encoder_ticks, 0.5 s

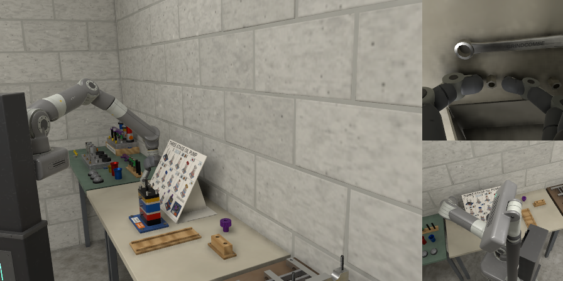R joints -4 72 -37 78 25 55 -1, 632 -242 4, -10 -11 -99, 57 -82 3, 24, tips 0 -25 157, 30 123 158, 0 22 160, -30 125 157. Torso joints 868. Base. Camera -1094 -1045 645, 94 27 -21, 27 -96 -3
2007,2862,1629,2938,2331,2671,2037,24,0,-25,157,30,123,158,0,22,160,-30,125,157,868,0,0,2048

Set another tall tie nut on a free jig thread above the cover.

2007,2863,1629,2937,2331,2669,2038,8,0,-17,157,30,124,157,0,13,160,-30,125,157,868,0,0,2048
